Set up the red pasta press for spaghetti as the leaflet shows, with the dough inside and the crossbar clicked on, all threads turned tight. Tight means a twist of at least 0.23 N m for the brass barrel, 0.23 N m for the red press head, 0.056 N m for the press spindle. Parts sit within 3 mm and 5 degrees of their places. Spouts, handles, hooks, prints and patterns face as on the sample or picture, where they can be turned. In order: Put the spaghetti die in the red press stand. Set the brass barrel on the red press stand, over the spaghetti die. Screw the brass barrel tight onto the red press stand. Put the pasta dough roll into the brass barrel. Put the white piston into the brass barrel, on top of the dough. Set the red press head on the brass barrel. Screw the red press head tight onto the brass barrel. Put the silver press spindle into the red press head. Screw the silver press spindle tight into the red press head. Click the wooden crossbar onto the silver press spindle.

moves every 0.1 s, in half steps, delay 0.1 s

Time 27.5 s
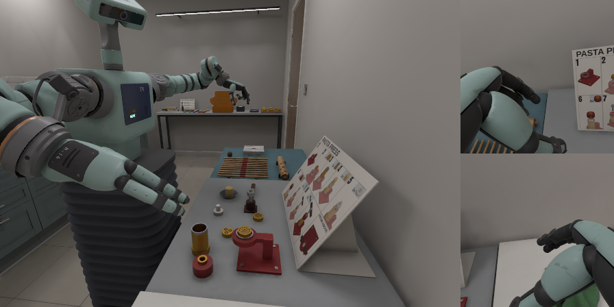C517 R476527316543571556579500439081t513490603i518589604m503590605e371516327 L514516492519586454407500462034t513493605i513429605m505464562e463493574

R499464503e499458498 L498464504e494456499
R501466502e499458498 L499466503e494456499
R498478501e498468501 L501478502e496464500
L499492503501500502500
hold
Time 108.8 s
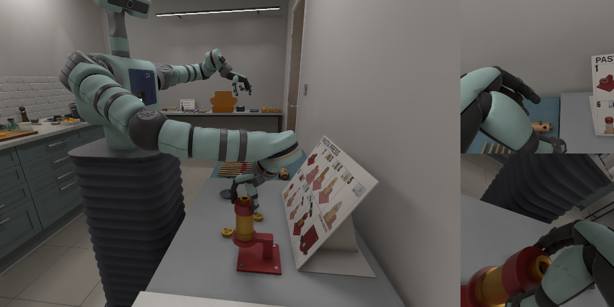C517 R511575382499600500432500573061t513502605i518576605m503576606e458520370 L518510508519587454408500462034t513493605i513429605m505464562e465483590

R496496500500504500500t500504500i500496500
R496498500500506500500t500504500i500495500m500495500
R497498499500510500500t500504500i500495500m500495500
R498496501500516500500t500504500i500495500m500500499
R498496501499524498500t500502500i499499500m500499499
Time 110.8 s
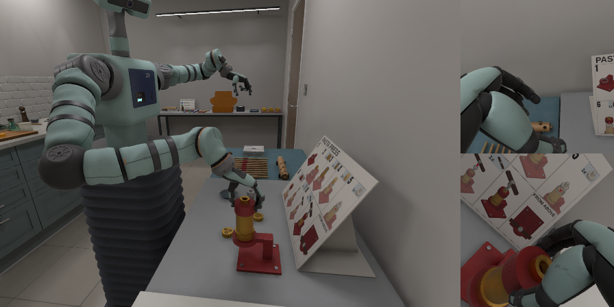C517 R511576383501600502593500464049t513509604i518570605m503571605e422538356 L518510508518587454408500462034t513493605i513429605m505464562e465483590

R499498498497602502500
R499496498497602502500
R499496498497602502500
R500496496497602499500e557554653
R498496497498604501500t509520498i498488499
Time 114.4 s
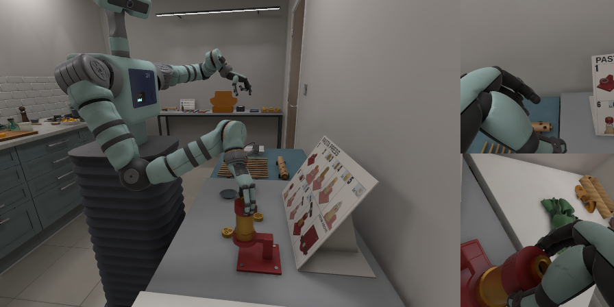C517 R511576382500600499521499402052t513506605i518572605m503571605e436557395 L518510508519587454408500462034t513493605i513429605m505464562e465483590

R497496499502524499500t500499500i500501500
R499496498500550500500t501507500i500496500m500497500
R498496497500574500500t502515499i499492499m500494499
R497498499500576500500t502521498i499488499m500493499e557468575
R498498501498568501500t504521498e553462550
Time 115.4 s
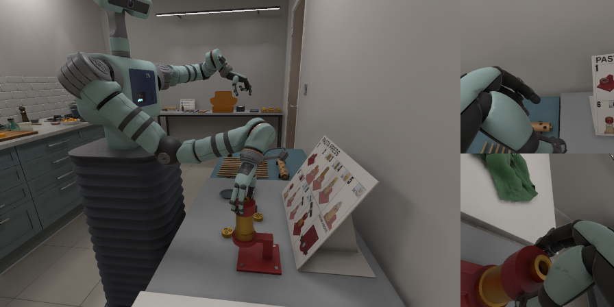C517 R511576382500600499442499419048t506509604i520569605m504570605e453547418 L518510508519587454408500462034t513493605i513429605m505464562e465483590

hold
Rt514520498i497487499
hold
R499496498t508510500i498494499m500496499
Rt499500500i501500500m500500501
R499494498t500499500i500501500m500501500
R499492498t500499500i500502500m500502500
R497490499500498500500t501498500i500502500
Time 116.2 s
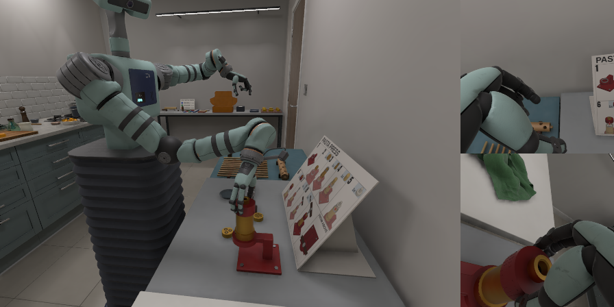C517 R511575382500600499441499419051t505507604i520571606m504571606e454547418 L518510508518587454408500462034t513493605i513429605m505464562e465483590

R497490499500492500500t501498500i500503500m500503500
R497488499500486500500t503492500i500508500m500508500
R497482499502478499500t504492501i499507500
R496480498502472499500t505494501i498505500
R498478497500468500500t504498500m500501499
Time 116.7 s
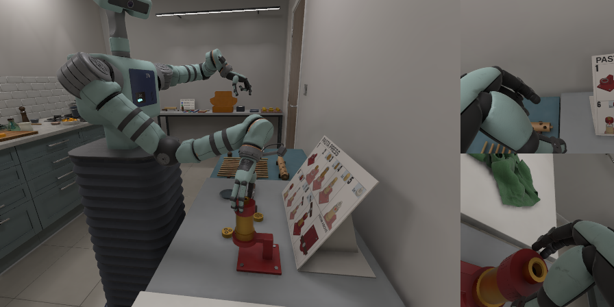C517 R511572382500600500453500412067t509499604i519579606m504579606e451550416 L518510508518587454408500462034t513493605i513429605m505464562e465483590

R499476498500466500500
R499474498500466500500
R514472510500464500500t501500500
R539470532500464500500
R554476548500466500500
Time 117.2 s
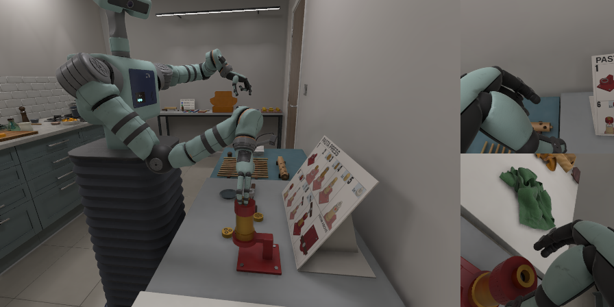C517 R514566384500600499485499401068t512499604i518579606m504579605e449551411 L518510508519587454408500462034t513493605i513429605m505464562e465483590

R556486562502466499500
R548496569502466499500
R540504574502464499500e518484491
R530510578502464499500e512488490
R520514580502466499500e508492497
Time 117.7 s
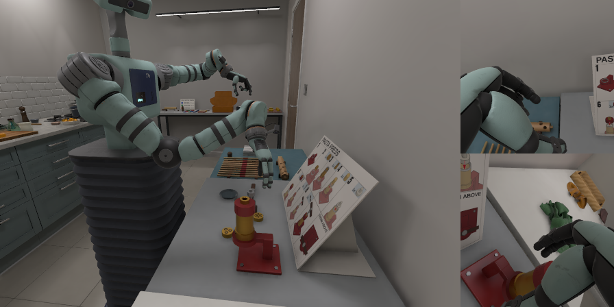C517 R528565402500600499518499402068t512499604i518579606m504579605e455546409 L518510508518587454408500462034t513493605i513429605m505464562e465483590

R511522581502466499500e501498502
R503526583502464499500e498502501
R493530583502464499500e493506500
R486532580503466498500e490508499
R479536575504466500500
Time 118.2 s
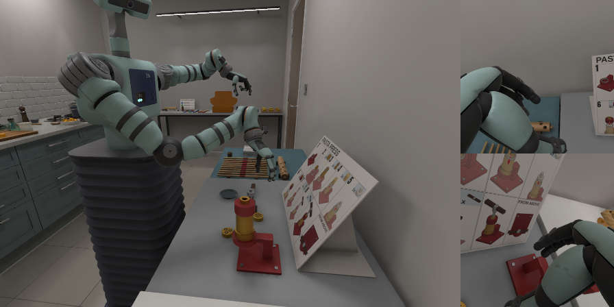C517 R530572425500600499549499413068t512499604i518579606m504579605e454547410 L518510508519587454408500462034t513493605i513429605m505464562e465483590

R474540571503464501500
R472542565502466499500
R470544557502468499500
R475542542503472501500
R483536525503480501500e498500482
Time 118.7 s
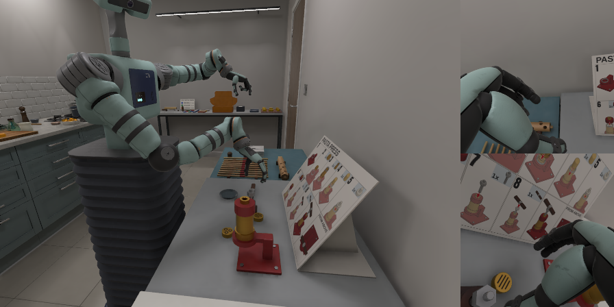C517 R523584443501600499574499433068t512499604i518579606m504579605e450550408 L518510508518587454408500462034t513493605i513429605m505464562e465483590

R489524512503488501500
hold
hold
hold
hold
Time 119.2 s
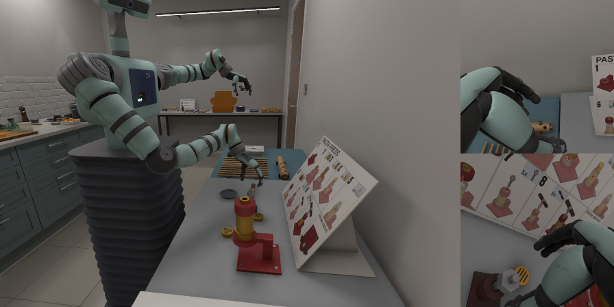C517 R521588446500600500579500439068t512499604i518579606m504579605e450550406 L518510508518587454408500462034t513493605i513429605m505464562e465483590

hold
R498496497
hold
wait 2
R499516498t500506500i500496499m499494500
R499534498t500512500i500491499m499488500
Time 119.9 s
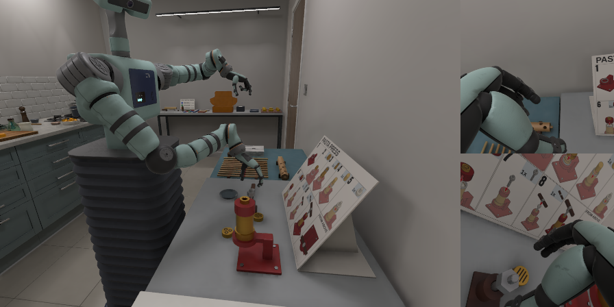C517 R521590446500600501579500439066t512500604i518579606m504578605e450550406 L518510508519587454408500462034t513493605i513429605m505464562e465483590

R498538497t500512500i500489499
R499534498t500503500i500498500m500499500
R497532499500498500500t501509499i500494500m500498500
R497528499t500503500i500497500m500498500
R497516499t500506500i500494500
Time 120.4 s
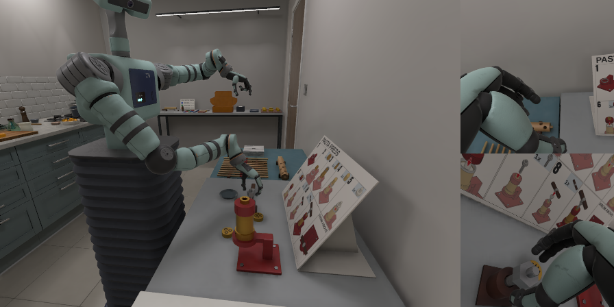C517 R522600445500600500580500439043t513513604i518568605m503569605e449550407 L518510508519587454408500462034t513493605i513429605m505464562e465483590

Rt500499500i500499500
hold
Rt500498500
Rt500502500i500497500m500498500
Rt500504500i500495500m500495500
Rt500505500
Rt500504500i500496500m500495500
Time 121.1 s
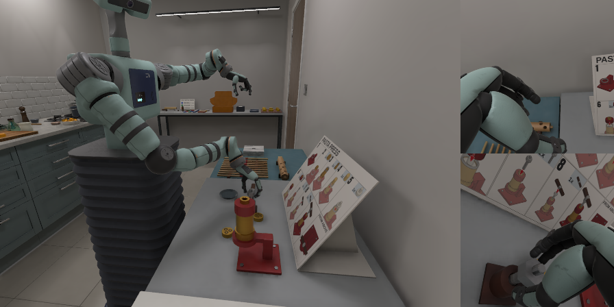C517 R522601446500600500580500439037t513515604i518563605m503564605e449551407 L518510508519587454408500462034t513493605i513429605m505464562e465483590

Rt500504500i500496500m500495500
Rt500503500i500496500
Rt500504500i500496500m500496500
Rt500504500i500496500m500496500
Rt500504500i500496500m500496500
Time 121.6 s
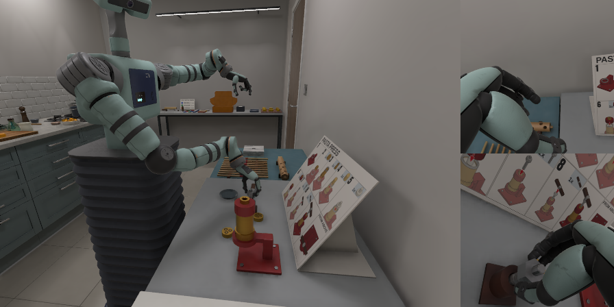C517 R522601446500600500579500439025t513520604i518558605m503558605e449550407 L518510508518587454408500462034t513493605i513429605m505464562e465483590

Rt500499500i500498500m500495500
Rt500503500m500499500
Rt500509498i500496499m500499499
Rt501515496i500493498m501498498
Rm501496498
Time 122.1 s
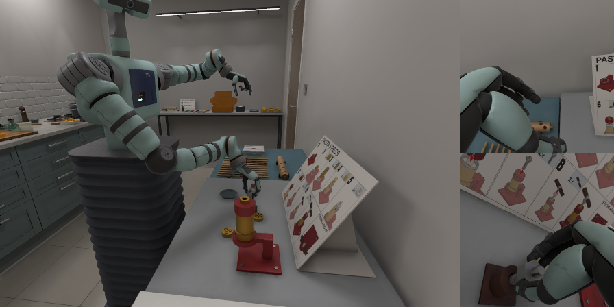C517 R522601446500600500580500439022t513521604i518556605m503557605e449550407 L518510508518587454408500462034t513493605i513429605m505464562e465483590

R498496497i499491497m500494498
R498484497
R497470499e504496495
R497460499t501513497e507496496
R499454498e503498498
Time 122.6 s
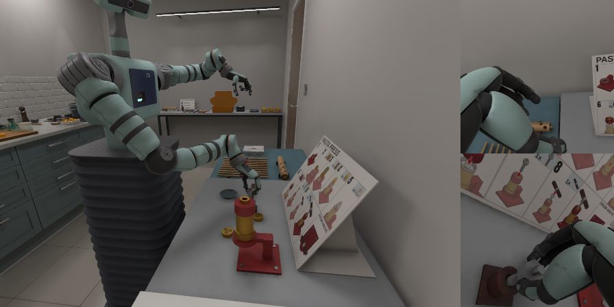C517 R521597446500600500579500439021t513522604i517556605m503556605e450550406 L518510508518587454408500462034t513493605i513429605m505464562e465483590

R497452499500496500500e503498498
R497448499500492500500e505494492
R499438498500482500500
R498428497500472500500
R497420492500468500500
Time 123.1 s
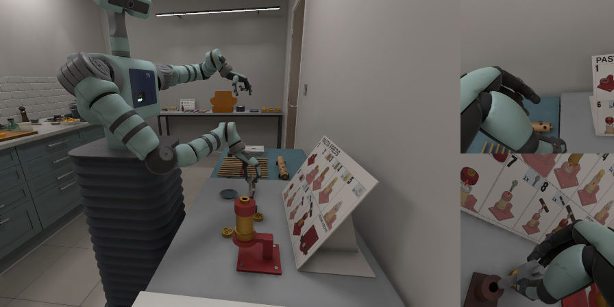C517 R522583445500600500585500448021t513522604i517555605m503556605e450549402 L518510508518587454408500462034t513493605i513429605m505464562e465483590

R496414490500466500500e516478462
R495414489500464500500
R497414483500464500500
R495414477500464500500
R493416471500464500500
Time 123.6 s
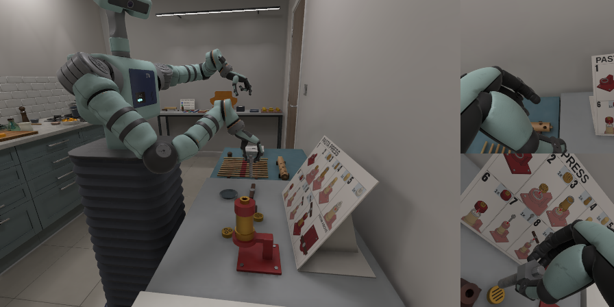C517 R521560442500600500598500479021t513522604i517555605m503556605e454543391 L518510508518587454407500462034t513493605i513429605m505464562e465483590

R493420462500464500500e510464449
R490426454500464500500e504462443
R488434444500464500500
R487442435501464502500
R486458426501466502500
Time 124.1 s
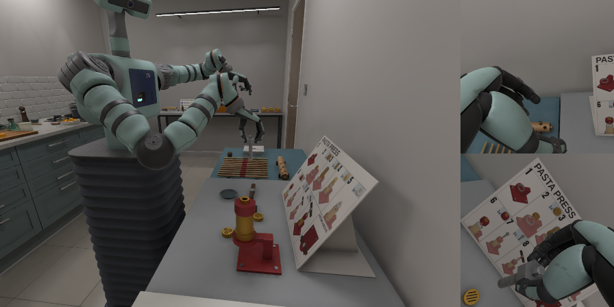C517 R519541430501600500599499514021t513522604i517555605m503556605e453534376 L518510508518587454407500462034t513493605i513429605m505464562e465483590

R485472420500466500500
R484486415500464500500e455500451
R484498415500464500500e454506461
R484512418500464500500e454508465
R484520418500464500500e457508473
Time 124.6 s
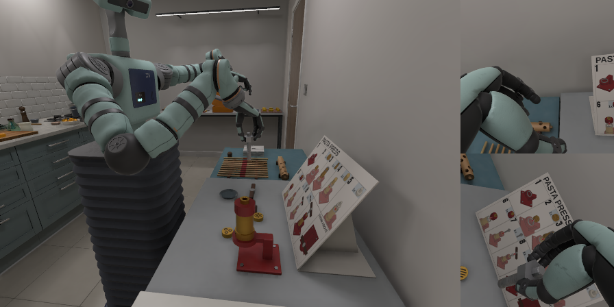C517 R515537408501600501589499546021t513522604i517555605m503556605e441533363 L518510508518587454407500462034t513493605i513429605m505464562e465483590

R484526422498464501500e462510481
R485532427498466501500
R486536433498466501500
R488534439499470498500
R490528454499476498500
